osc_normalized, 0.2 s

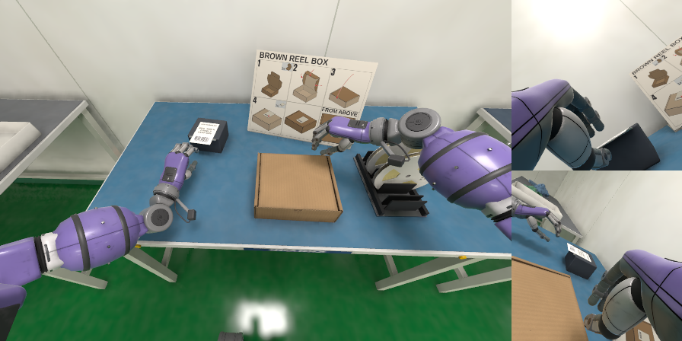R 566 -133 149, 17 37 -91, 38 83 41, 12, tips 15 33 124, 21 61 126, 4 61 125, -12 61 121. L 547 251 86, 86 -6 -50, -50 3 -87, 24, tips 15 -27 124, 21 -67 125, 4 -66 125, -13 -67 121. Base. Camera 141 8 555, 62 7 -78, 11 -99 0

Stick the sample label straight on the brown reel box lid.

[0.000, 0.000, 0.000, 0.000, 0.000, 0.000, 0.75, 0.000, 0.000, 0.000, 0.000, 0.000, 0.000, 0.000, 0.000, 0.000, 0.000, 0.000, 0.000, 0.000, 0.000, 0.000, 0.000, 0.000, 0.000, 0.50, 0.000, 0.000, 0.000, 0.000, 0.000, 0.000, 0.000, 0.000, 0.000, 0.000, 0.000, 0.000, 0.000, 0.000, 0.000]
